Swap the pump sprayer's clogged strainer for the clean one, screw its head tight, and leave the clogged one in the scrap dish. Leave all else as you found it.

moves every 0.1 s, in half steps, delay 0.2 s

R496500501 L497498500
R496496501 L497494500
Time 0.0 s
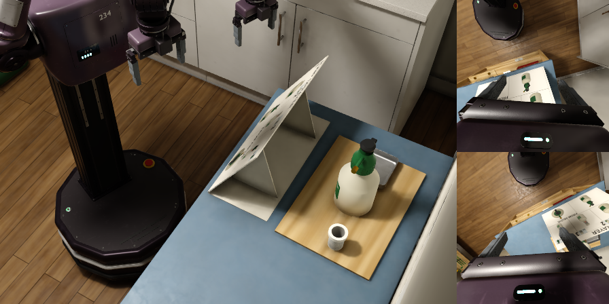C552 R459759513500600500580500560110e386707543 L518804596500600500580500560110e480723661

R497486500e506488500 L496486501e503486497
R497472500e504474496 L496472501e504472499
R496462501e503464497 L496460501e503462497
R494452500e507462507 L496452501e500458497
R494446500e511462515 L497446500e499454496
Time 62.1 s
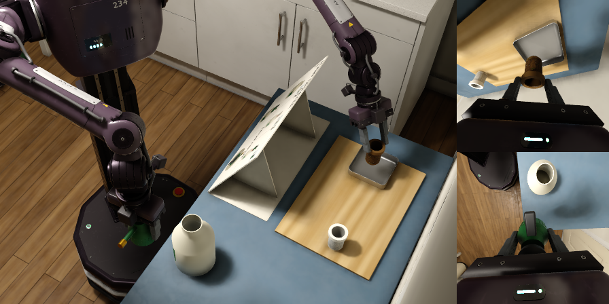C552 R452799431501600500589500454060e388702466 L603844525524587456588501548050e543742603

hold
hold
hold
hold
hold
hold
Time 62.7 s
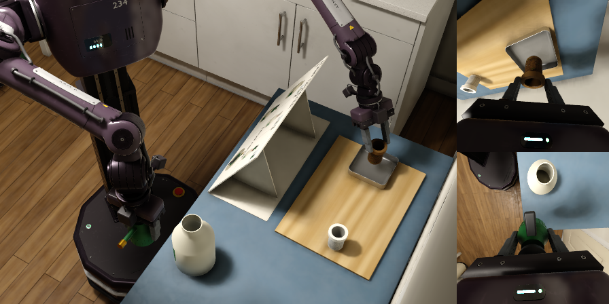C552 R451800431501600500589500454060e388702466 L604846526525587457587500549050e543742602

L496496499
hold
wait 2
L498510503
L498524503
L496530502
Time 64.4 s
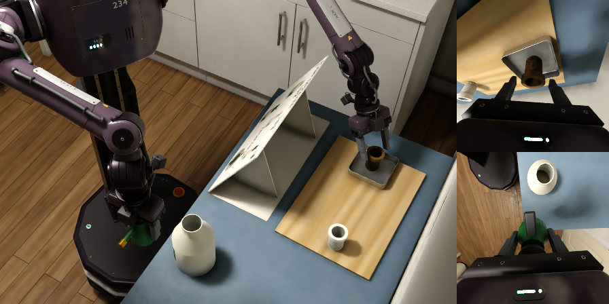C552 R451800431501600500589500454060e388702466 L603855526525587457587500549068e543746599

L492486504
L485472504
L472460488498504499500
L457456467500506500500
L448460446500506500500
L445466425500506500500
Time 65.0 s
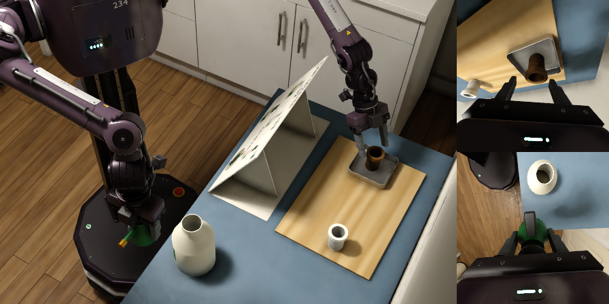C552 R451799431501600500589500454060e388702466 L599849524524586456588500548068e543742603

L442476415500508500500
L445482412500508500500
L446488413500506500500
L446488410500506500506
L447490409500508500500
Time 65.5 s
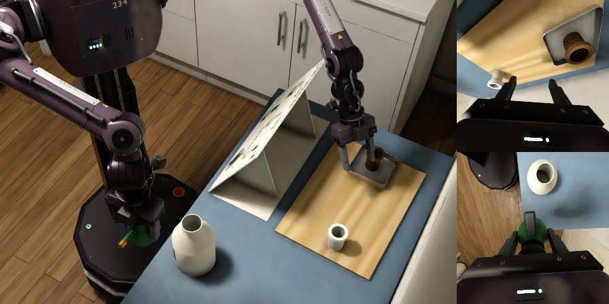C552 R451800430501600500589500454060e388702466 L585842503521587454591500542068e544746595

L450494411500508500500
L451496414500506500500e502524428
L455496419500506500500e499518428
L465496439
L475496463500504500500
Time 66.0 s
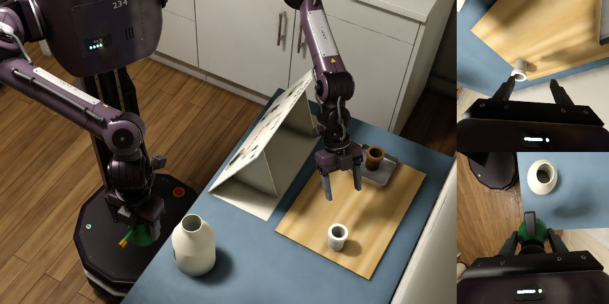C552 R451800431501600500589500454060e388702466 L571840478518587453593500536074e545753578

L487496484
hold
hold
hold
L498508496498500499494
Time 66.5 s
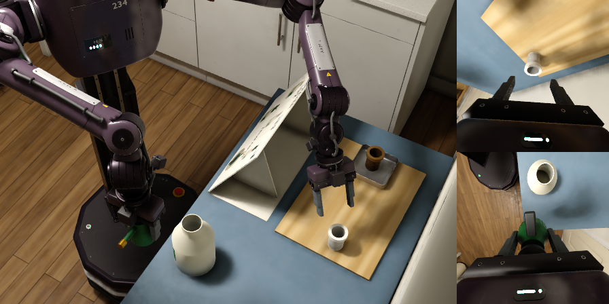C552 R451799431501600500589500454060e388701466 L567840470516587453594500533074e545754574

L501522488
L505542479
L509554470
L507550473
L503536482
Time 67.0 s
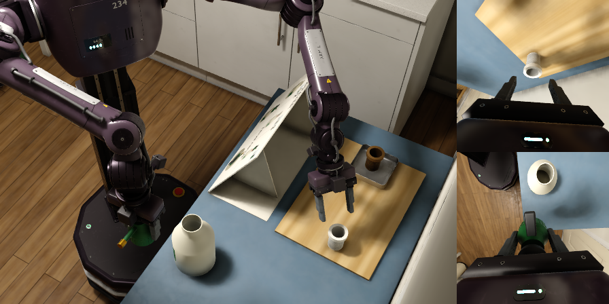C552 R451799431501600500589499454060e388702466 L568848466517586453594500533068e543759567

L501520491
L500508497
L498502499
hold
hold
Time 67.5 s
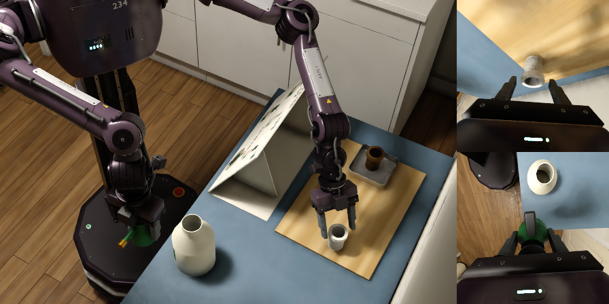C552 R451800431501600500589500454060e387701466 L570855462517586452594500533068e541763562

L497496500500498500460
L497496500500498500460
L496496502500500500460
hold
L498498503501500498460
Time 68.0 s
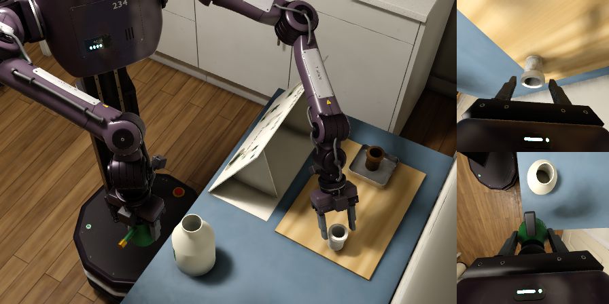C552 R451800431501600500589500454060e388701466 L570856462517586453594500534060e541763562

L499498502501500498490
L497498500500500500490
L496498502500500500490
hold
hold
hold
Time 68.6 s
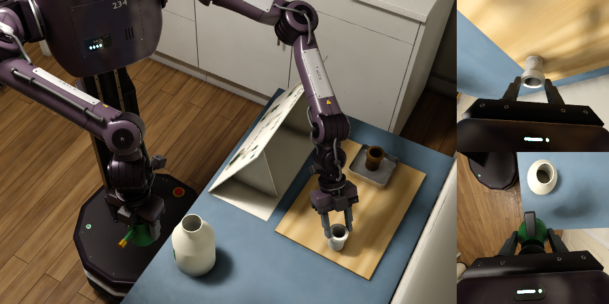C552 R451800431501600500589500454060e388701466 L570855462517587453594500534050e541763562

hold
L494482501500502500500
L487464498500504500500
L470438494500506500500
L452422488500508500500e510470503
L437418485500508500500e509470501
L426422484500508500500e505478496
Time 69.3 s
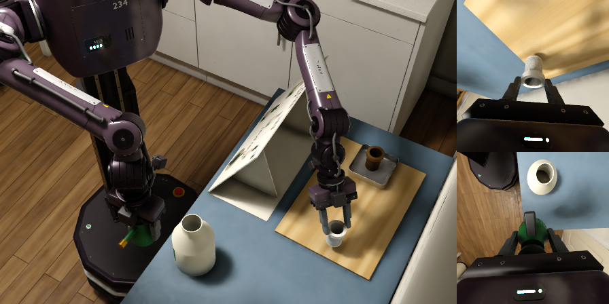C552 R452800431500600500589500454060e388701466 L566846461516587452595500531050e543758565

L421428483500508500500e503482490
L418432484500508500500
L414436483500508500500
L410442485500508500500
L406448487502506501500
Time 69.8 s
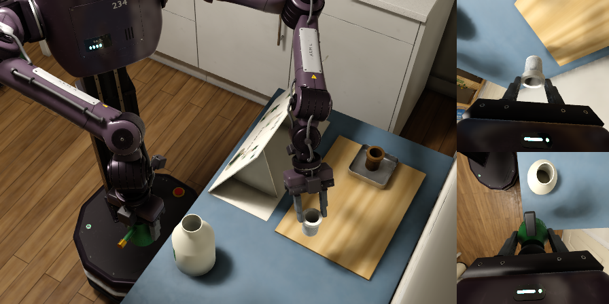C552 R451800431501600500589500454060e388701466 L545826456512586451597500523050e544752564

L403452488500506500500
L400456488500506500500e490492456
L398464492500506500500e487492452
L397470493500506500500e480496445
L396478498
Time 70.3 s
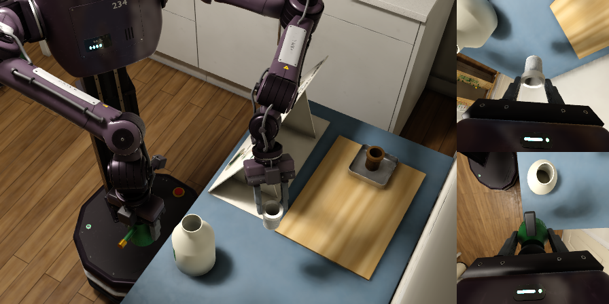C552 R451799431501600500589500454060e388701466 L519813452509586450598500517050e542751554

L394486501500504500500
L393492503500504500500e470502439
L394496504e467484435
L402500507500502500500e465476439
L427504507e472474453
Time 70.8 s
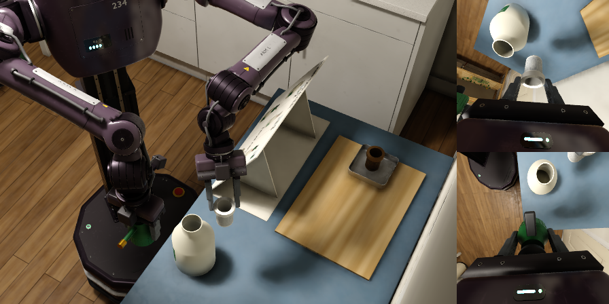C552 R451800431501600500589500454060e388701466 L490809452507586450599500514050e535749539

L452504505502502501500e480484469
L478500504
hold
hold
hold
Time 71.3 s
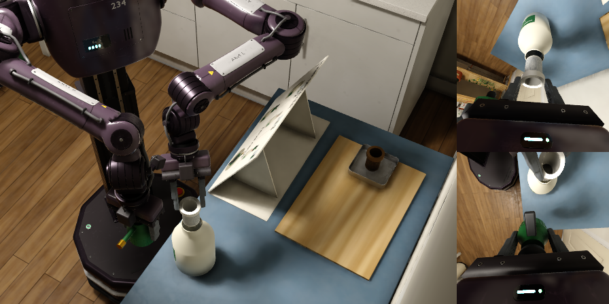C552 R451800430501600500589499454060e388701466 L476810453506587451599500513050e531746531

hold
hold
L499512502
L499530502
L499546502
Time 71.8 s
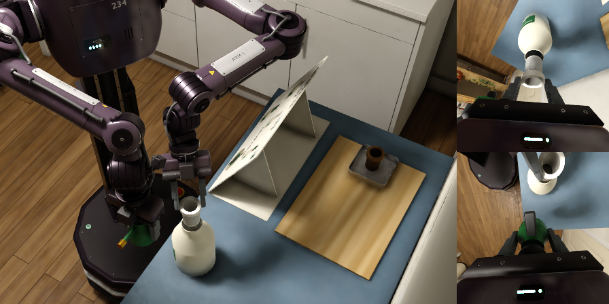C552 R451800431501600500589499454060e388701466 L476811453506587451599500512050e531746532

L499554502
L499552502
L498540503498500499500
L498526503
L498516503500500500518
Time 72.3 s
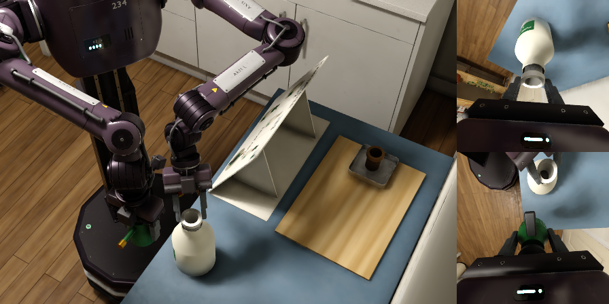C552 R451800430501600500589500454060e388701466 L476824452506587450599500513050e530753533

hold
hold
L500500503
hold
hold
hold
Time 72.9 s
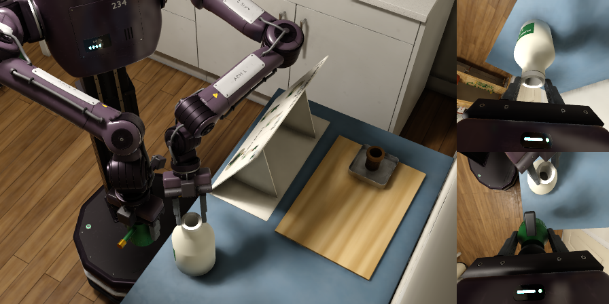C552 R451800431501600500589499454060e388701466 L476826452506587450599500513050e530754534

hold
hold
hold
L496500512491500499540
L495506521482500497540e520504527
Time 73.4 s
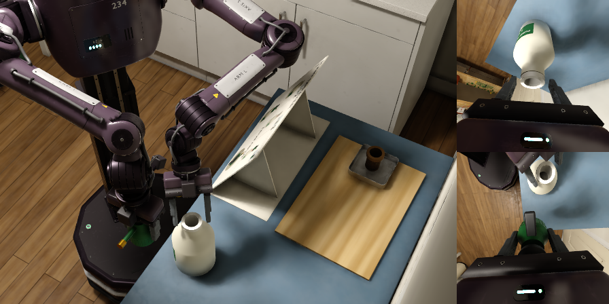C552 R451800431501600500589500454060e388701466 L477827453506587451599500513068e530755533

L496516527475502497528
L496520527472504495500
L498520523473502496500
L497518518478502497500
L495518514480502498500
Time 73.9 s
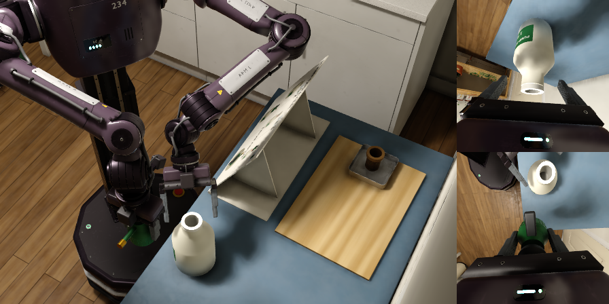C552 R451799431501600500589499454060e388701466 L476831458508574433599499511110e536757544

L495516511481500499500
L495516511484500498500
L496514512484500498500
L498514516481500499500e487498474
L497516515481500499500e481512475
